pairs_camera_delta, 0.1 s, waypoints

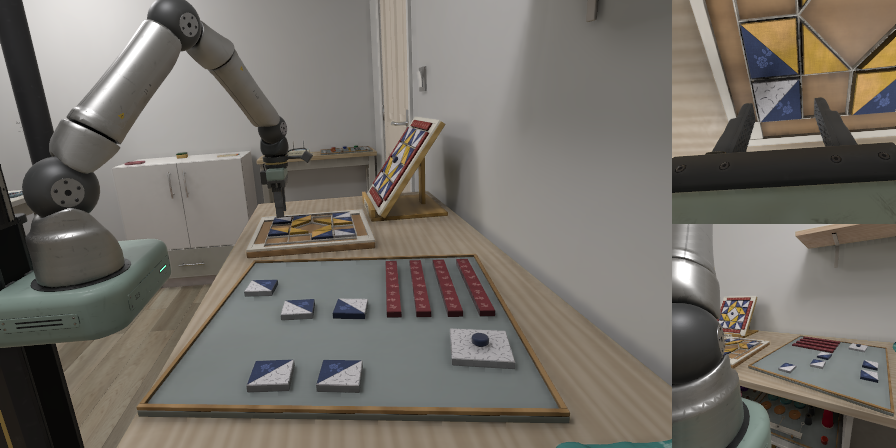R -153 -39 1217, 7 96 27, 3 27 -96, 62. Base. Camera 337, -7 -96 -27

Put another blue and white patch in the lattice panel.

position x=-2 y=-3 z=-58 rotation rx=+0.2 ry=+0.0 rz=+0.2 | base forward=+0 left=+0 turn_left=+0.0
